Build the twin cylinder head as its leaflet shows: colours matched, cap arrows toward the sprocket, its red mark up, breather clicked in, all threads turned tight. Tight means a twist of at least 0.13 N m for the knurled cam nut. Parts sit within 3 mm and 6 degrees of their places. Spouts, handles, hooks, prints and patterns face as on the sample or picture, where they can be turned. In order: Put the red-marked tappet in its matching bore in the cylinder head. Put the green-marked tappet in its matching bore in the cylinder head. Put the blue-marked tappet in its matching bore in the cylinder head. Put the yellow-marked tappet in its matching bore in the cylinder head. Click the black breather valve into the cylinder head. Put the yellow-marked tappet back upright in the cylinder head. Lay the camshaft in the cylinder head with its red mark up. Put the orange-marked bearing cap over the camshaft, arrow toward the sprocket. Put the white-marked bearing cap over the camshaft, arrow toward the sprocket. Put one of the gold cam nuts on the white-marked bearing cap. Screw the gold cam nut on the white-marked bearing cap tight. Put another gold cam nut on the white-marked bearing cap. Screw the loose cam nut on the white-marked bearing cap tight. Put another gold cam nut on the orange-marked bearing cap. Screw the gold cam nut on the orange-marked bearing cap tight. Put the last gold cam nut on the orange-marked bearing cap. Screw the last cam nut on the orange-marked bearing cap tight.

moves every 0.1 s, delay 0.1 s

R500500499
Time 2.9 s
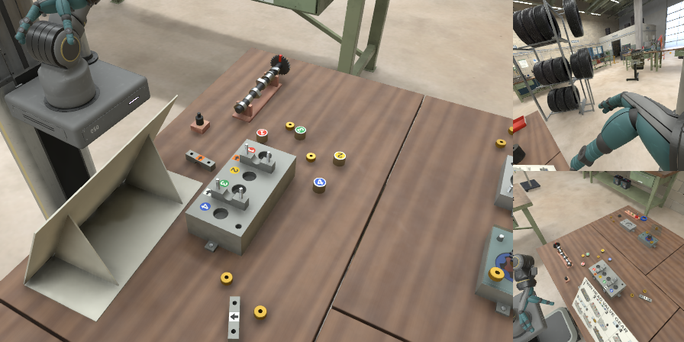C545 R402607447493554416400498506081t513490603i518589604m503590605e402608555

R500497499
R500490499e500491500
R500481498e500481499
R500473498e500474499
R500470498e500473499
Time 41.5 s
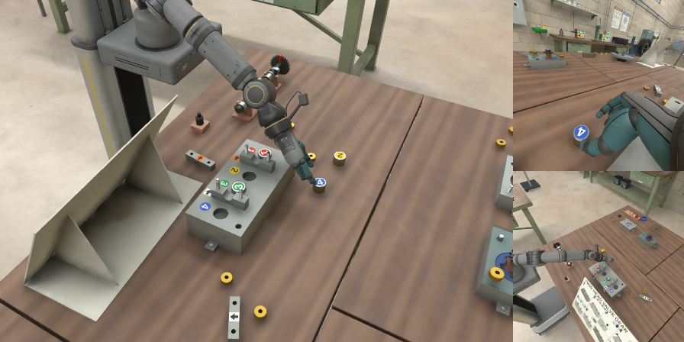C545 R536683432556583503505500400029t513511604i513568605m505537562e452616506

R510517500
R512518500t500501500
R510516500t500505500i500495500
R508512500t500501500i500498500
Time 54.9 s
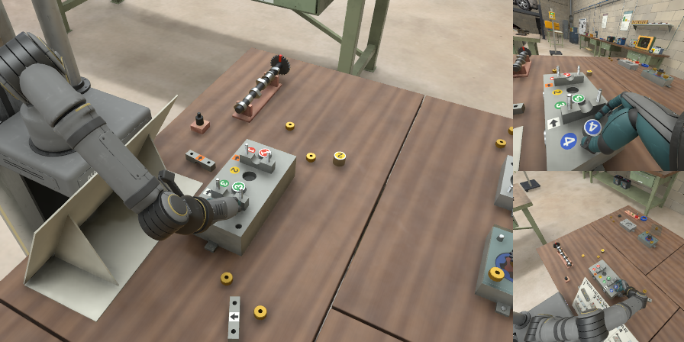C545 R486677399487582556598501522024t513514604i513564605m506537556e415595401

Rm500500505
hold
Rm500500502
hold
Rm500500501
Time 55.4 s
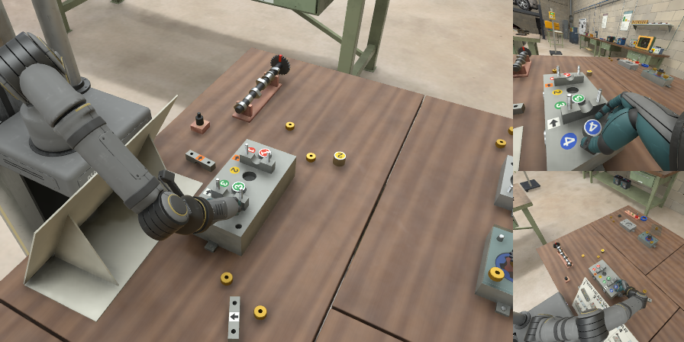C545 R486677399487582556598501522024t513514604i513564605m506536562e415595401

hold
R500495500t500497500i500504500
R500487500500501500500
R503472502500503500500i500503500
R506456505500506500500
R510443508500509500500
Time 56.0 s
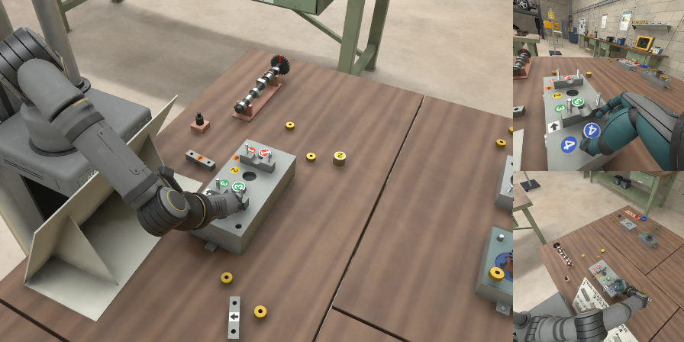C545 R486672399488582556598501520028t513511604i513568605m506536562e413590404

R514438512500511500500
R519439515500511500500
R523441519500512500500
R528445523500512499500
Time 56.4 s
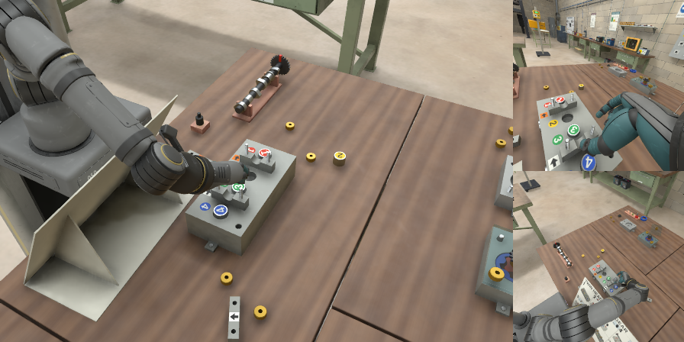C545 R493649404496582556600501506029t513511604i513568605m506536562e410580414

R533450527500513499500
R538457530500514499500
R542464533500514500500
R545473536500514500500
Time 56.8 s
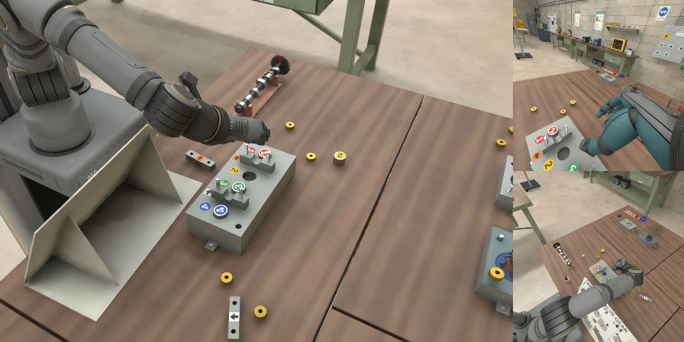C545 R503635413504583556600501492029t513511604i513568605m506536562e410574424

R548482538500514500500
R550493539500514499500
R550503539500515499500
R549514539500515499500
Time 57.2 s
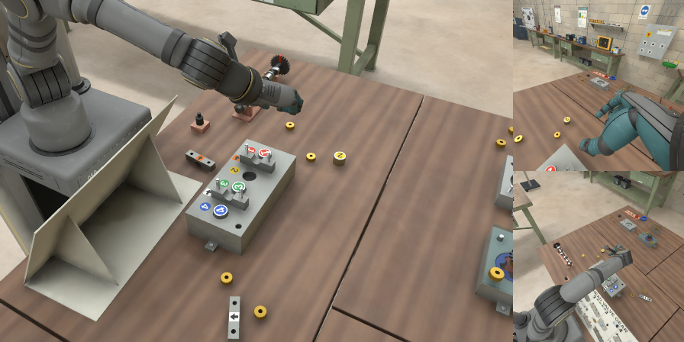C545 R520629426513583555597501476029t513511604i513568605m506536562e416575429

R546524537500515499500
R543534535500514499500
R539541531499514500500
R535548528499514500500
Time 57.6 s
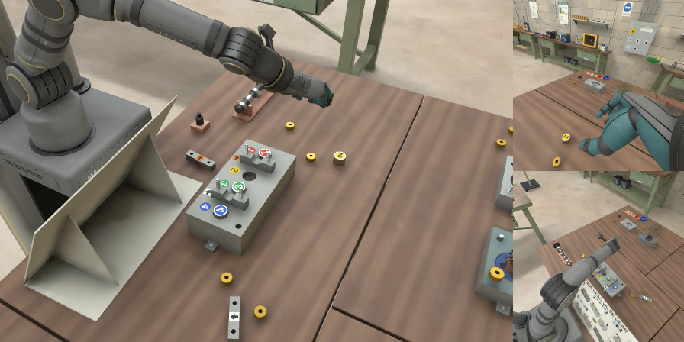C545 R536637439522582552592501460029t513511604i513568605m506536562e427579434

R531553524499514500500
R526558521499514499500
R522561517499513500500
R518563514500513500500
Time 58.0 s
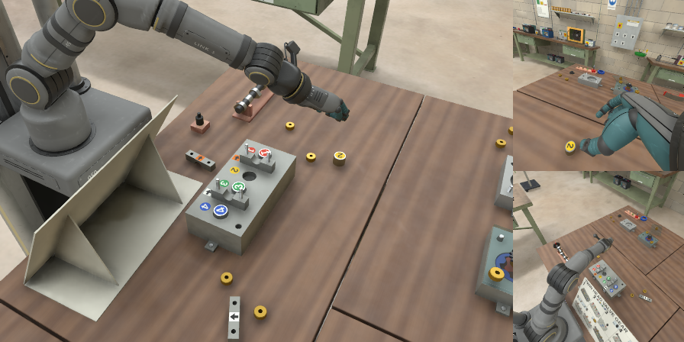C545 R547655447530583547584500446029t513511604i513568605m506536562e439587443

R514564511500512500500
R511560509500511499500
R507551506499509500500
R504535503499506500500
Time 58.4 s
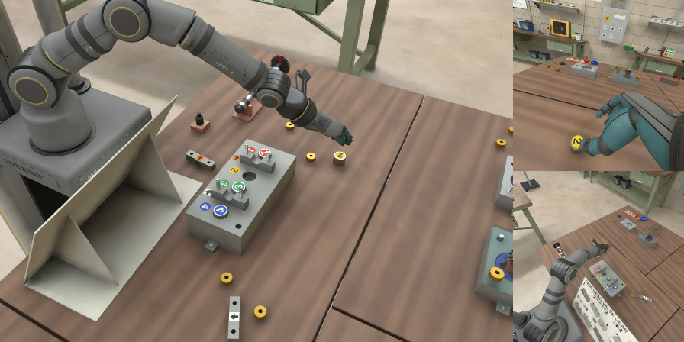C545 R552676451536583543576501435029t513511604i513568605m506536562e447599453

R501519501
hold
hold
hold
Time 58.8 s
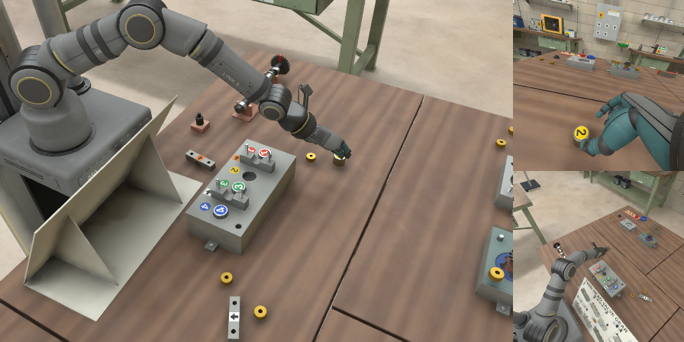C545 R553683452538583541573500432029t513511604i513568605m506536562e449602455

hold
hold
R499499499
hold
R499499498
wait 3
